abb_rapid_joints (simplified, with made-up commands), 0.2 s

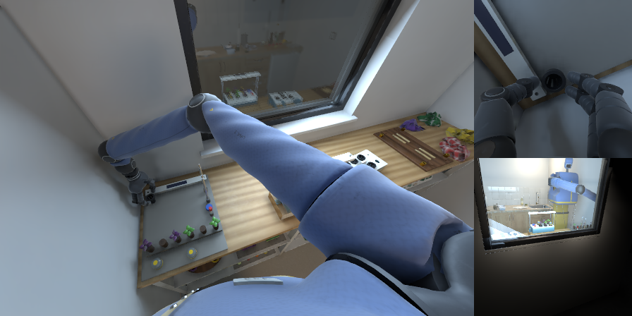R joints 84 -19 -116 63 -66 5 18, 688 361 71, 0 0 -100, -92 39 0, 49, tips 0 -37 176, 15 35 178, -15 35 178. Torso joints 930. Base. Camera 137 -16 885, 66 -14 -74, -21 -98 0
MoveAbsJ [83.8,-19.0,-116.2,63.2,-65.7,5.3,17.5], v10, fine, tool0;
g_MoveTo 49.3;
Set_thumb [0.0,-36.6,176.5];
Set_index [15.2,35.2,178.2];
Set_middle [-15.2,35.3,178.0];
Set_torso [929.9];
Set_base [0.0,0.0,0.0];

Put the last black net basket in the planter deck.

MoveAbsJ [83.6,-19.0,-116.4,63.1,-65.5,5.1,17.5], v20, fine, tool0;
g_MoveTo 41.6;
Set_thumb [0.0,-31.6,176.5];
Set_index [15.2,30.2,178.2];
Set_middle [-15.2,30.3,178.0];
